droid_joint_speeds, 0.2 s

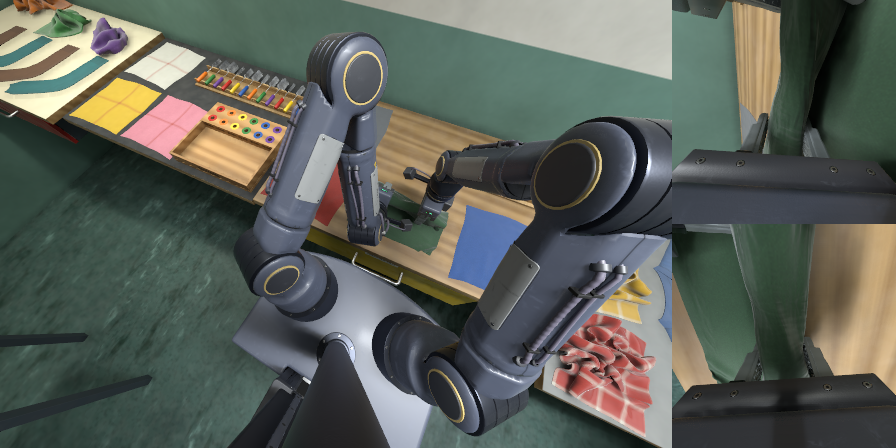R joints -43 46 -26 105 0 40 -70, 422 -43 837, 0 0 -100, 100 6 0, 46. L joints -22 53 9 140 -138 77 70, 425 83 854, 86 5 -51, -51 -3 -86, 39. Torso joints 473. Base. Head 30 66. Camera 24 29 1463, 35 20 -92, 50 -87 0

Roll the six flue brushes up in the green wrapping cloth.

[0.01, 0.00, 0.00, 0.00, 0.00, 0.00, 0.00, 0.60, 0.15, -0.06, -0.11, 0.12, -0.24, 0.01, 0.06, 0.64, 0.000, 0.000, 0.000, 0.00, 0.00, 0.00]
